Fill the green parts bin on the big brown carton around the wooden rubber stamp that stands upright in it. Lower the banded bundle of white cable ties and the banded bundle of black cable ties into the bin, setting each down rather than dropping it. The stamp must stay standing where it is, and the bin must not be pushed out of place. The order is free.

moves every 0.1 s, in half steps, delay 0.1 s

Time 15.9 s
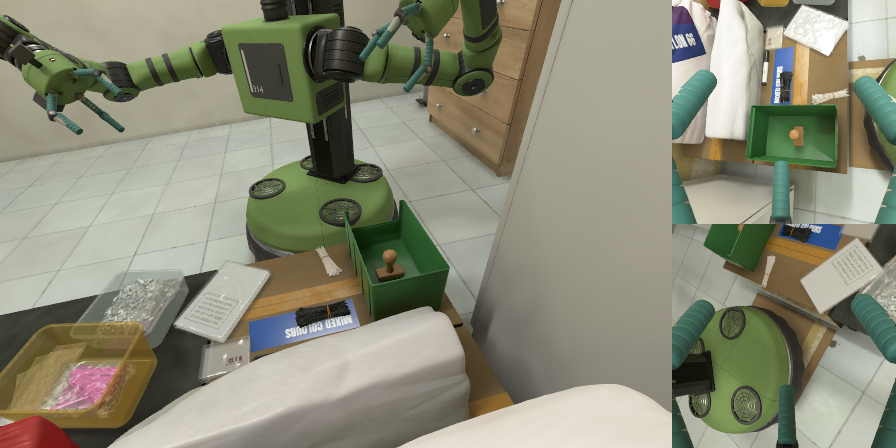C538 R383546404571563468456504410102e344545483 L516535397431561461446493584102e576556455

hold
L500516494501500498500
L499540485501498496500
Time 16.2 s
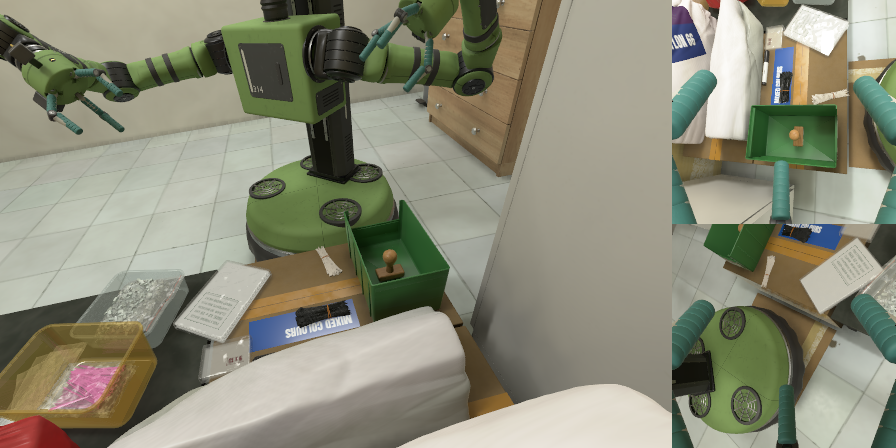C538 R383546404571563468456504410102e344545483 L516535397431561461446493584102e576556455

L502572462506496485500
L505602436511492470500
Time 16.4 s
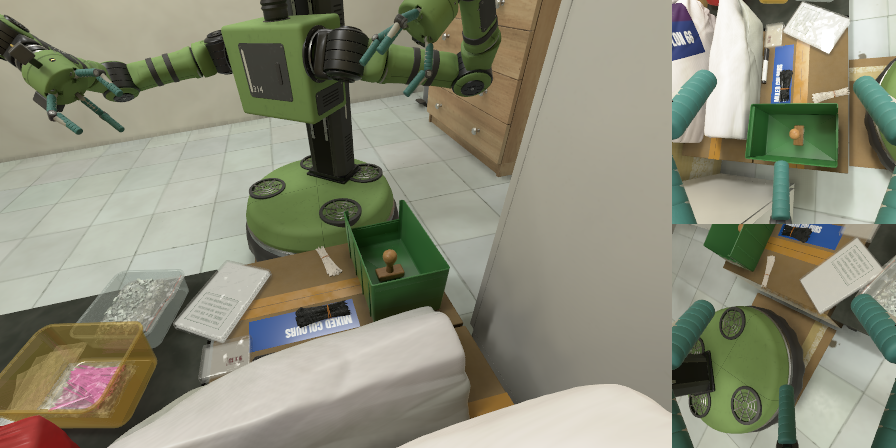C538 R383546404571563468456504410102e344545483 L516538396432562461446493584102e576557456

L497618411517488455500e511454459
L482624395519486445500e512428419
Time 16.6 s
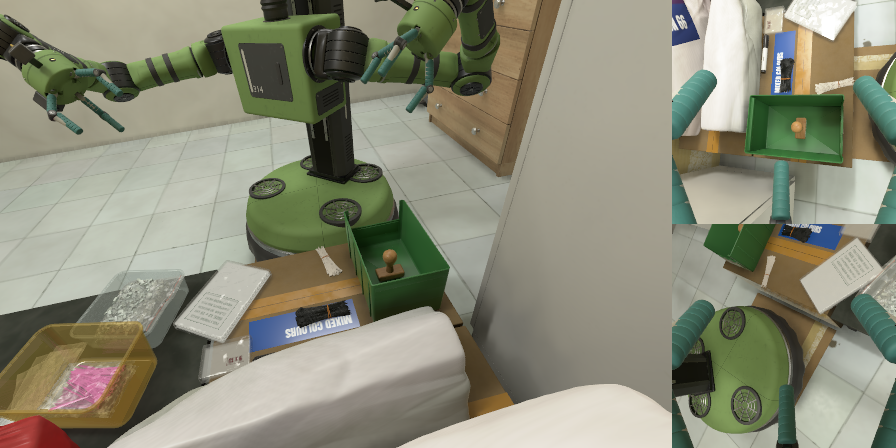C538 R383546404571563468456504410102e344545483 L516545391438568462444495582102e576557456

L457620394519484443500e503416375
L428614402518484442495e488416339
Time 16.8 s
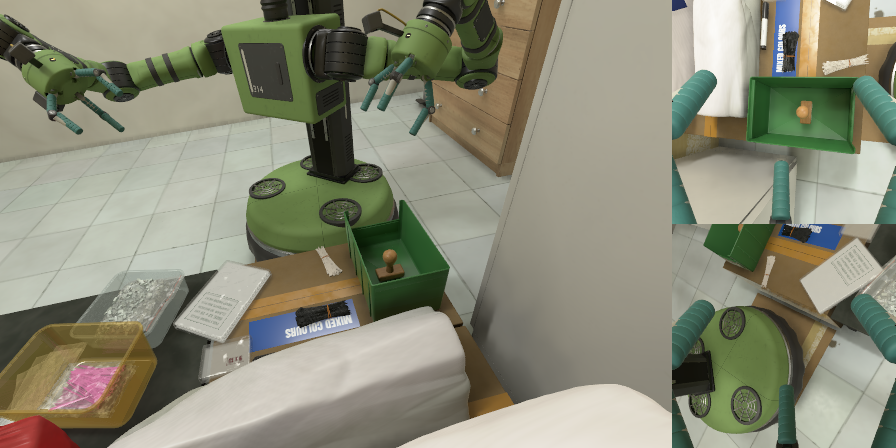C538 R383546404571563468456504410102e344545483 L515555383449578464440498580102e577552452

L403608418516482446500
L383604436515484448489
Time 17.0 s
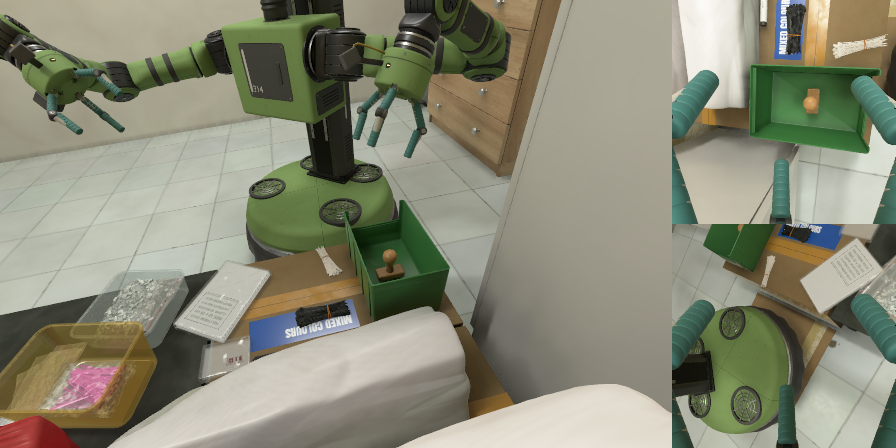C538 R383546404571563468456504410102e344545483 L510564375464587467437503578098e577545441

L373606458513484454500
L370612481512484462489
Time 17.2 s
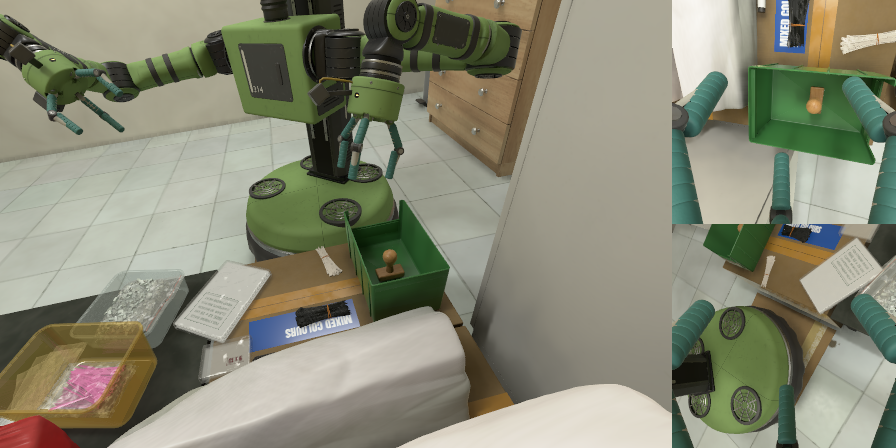C538 R383546404571563468456504410102e344545483 L501572370478593470435509575089e573540425

L377624498507484475500
L389634511506484489492
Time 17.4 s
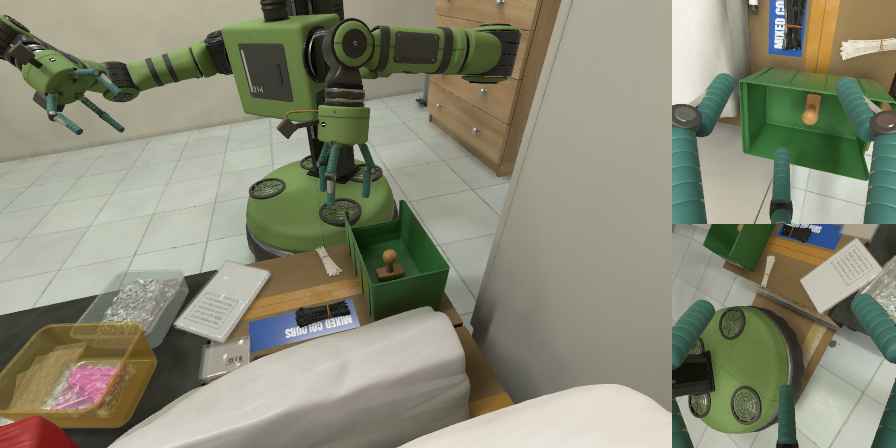C538 R383546404571563468456504410102e344545483 L491580368489595472433513573079e565538409

L405646524504486500500
L426652538509488505500
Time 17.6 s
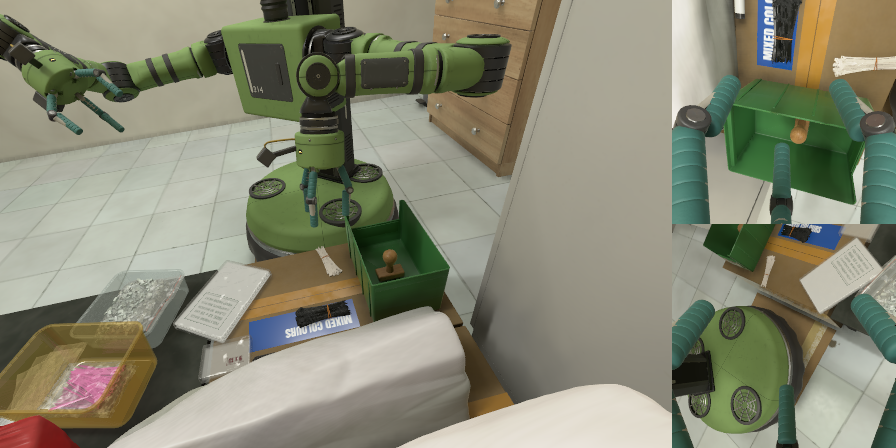C538 R383546404571563468456504410102e344545483 L483590369493596473430515570073e557539399

L448656557518488505500e448542461
L472654579530488499500e458544471
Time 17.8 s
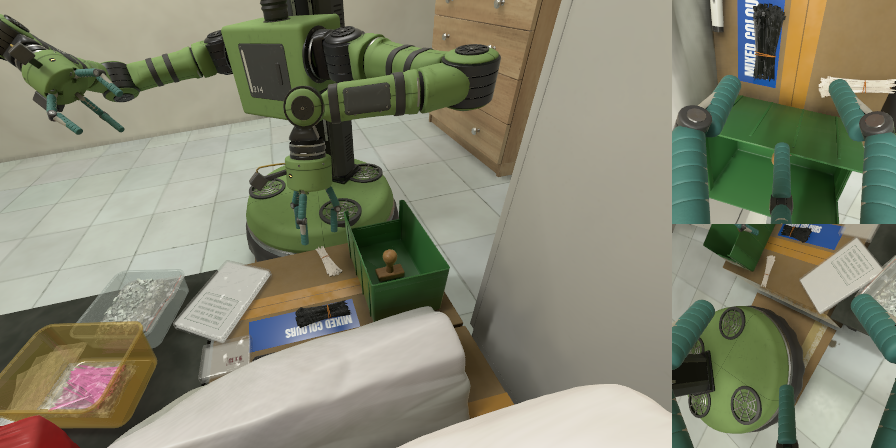C538 R383546404571563468456504410102e344545483 L477602371493597475428513568073e552542394

L494646590538490491500e458544475
L508638591541492488500e464546482
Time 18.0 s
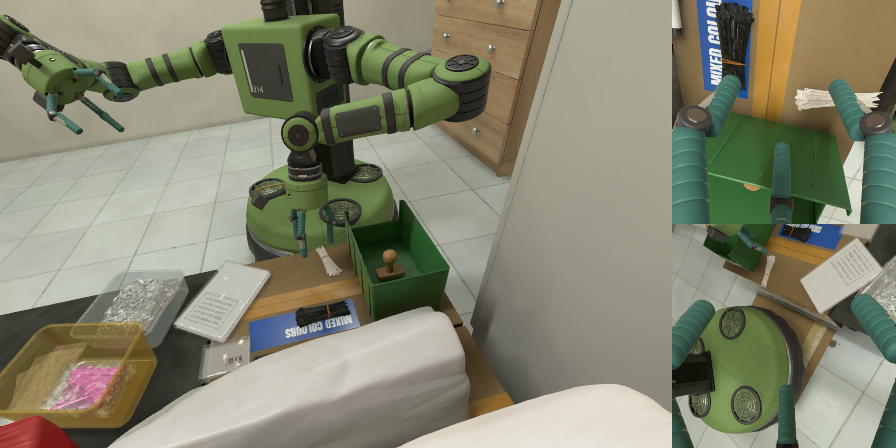C538 R383546404571563468456504410102e344545483 L475614377494598482426507567073e548545391

L514618576532496489500e473540487
L513594556522498493500
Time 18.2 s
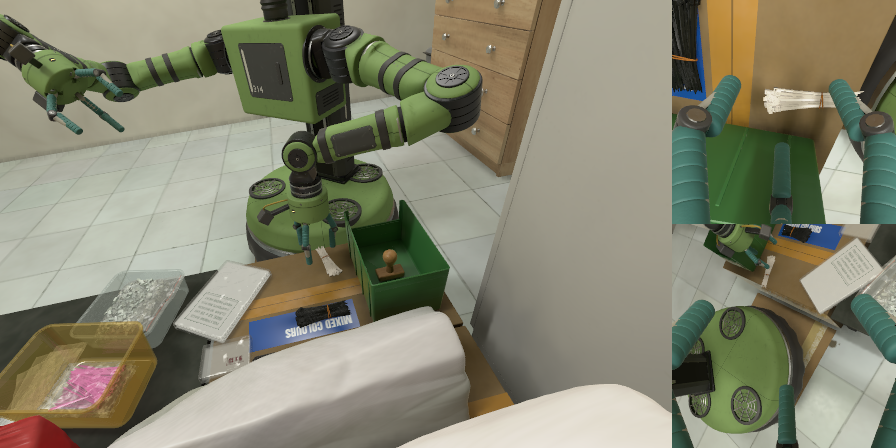C538 R383546404571563468456504410102e344545483 L476625384498600493425503566073e545549390

L510562536
L506534517
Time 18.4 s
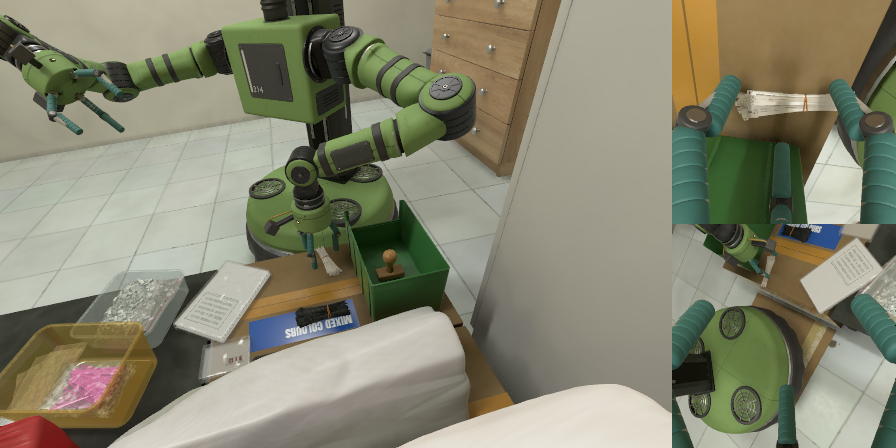C538 R383547404571563468456504410102e344545483 L477632389500600499424501565073e543552389

hold
hold
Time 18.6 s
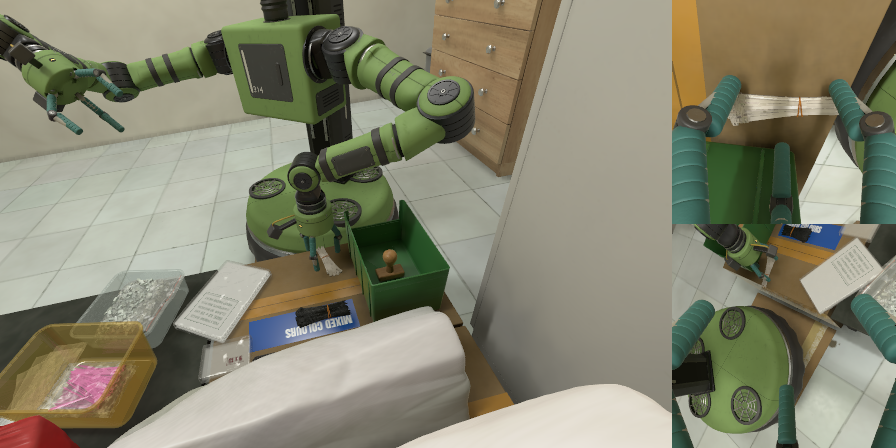C538 R383546404571563468456504410102e344545483 L477635390500600500424500565073e543553389

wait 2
L500502500500498500500
L500504500
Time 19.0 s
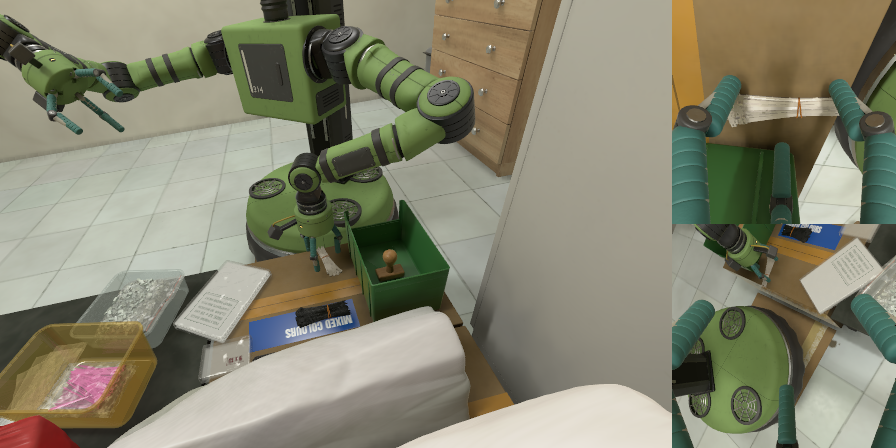C538 R383546404571563468456504410102e344545483 L477635390500600500424500565073e543554389

L498510499500496500500
L498512499
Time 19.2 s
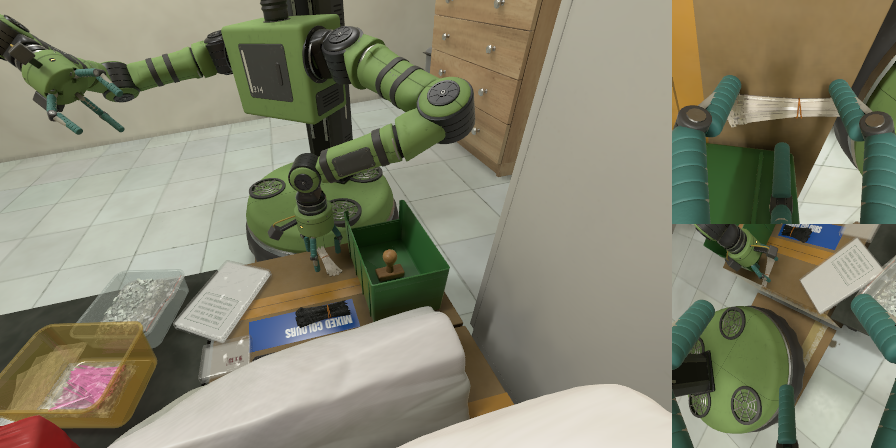C538 R383546404571563468456504410102e344545483 L477635390500600500424500565073e543554389

L500516500
L500516500
